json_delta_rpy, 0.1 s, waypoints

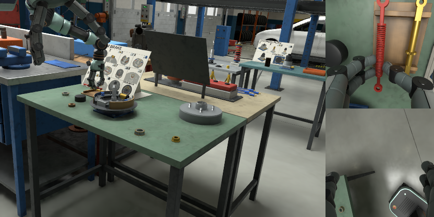R 434 -368 405, 42 -15 -90, -75 -61 -25, 126, tips 0 -75 146, 12 74 147, -12 74 147. L 310 627 62, -6 -8 -99, 61 79 -10, 7, tips 0 12 145, 12 -13 147, -12 -12 147. Base. Camera 590 -994 490, 6 95 -31, 100 -3 8

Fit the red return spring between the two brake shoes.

{"right": {"position": {"x": -0.6, "y": -0.5, "z": 0.0}, "rotation": {"roll": 0.0, "pitch": -0.1, "yaw": 0.0}, "index": {"index_x": 0.0, "index_y": -0.1, "index_z": 0.0}, "middle": {"middle_x": 0.0, "middle_y": -0.1, "middle_z": 0.0}}, "left": {"position": {"x": 26.1, "y": -55.2, "z": 44.0}, "rotation": {"roll": -0.3, "pitch": -0.2, "yaw": 0.3}, "grip": 0.00, "thumb": {"thumb_x": 0.0, "thumb_y": -16.1, "thumb_z": -7.4}, "index": {"index_x": 0.0, "index_y": 12.9, "index_z": -5.0}, "middle": {"middle_x": 0.0, "middle_y": 12.2, "middle_z": -5.0}}, "base": {"forward": 0.0, "left": 0.2, "turn_left": 0.0}}
